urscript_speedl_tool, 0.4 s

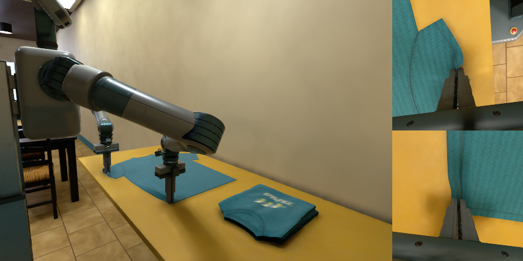R -100 478 872, 0 100 0, 76 1 64, 4. L -501 477 1173, 0 100 0, -77 0 -64, 3. Base. Camera 1293, 1 18 98, 100 -3 0

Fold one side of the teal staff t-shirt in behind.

speedl(in_tool([-0.001, 0.014, -0.040, 0.20, 0.01, 0.00]), a=5) # right
rq_move(255) # right
speedl(in_tool([0.001, -0.037, -0.117, -0.14, -0.02, 0.00]), a=5) # left
rq_move(255) # left
set_base([0.000, 0.000, 0.000])
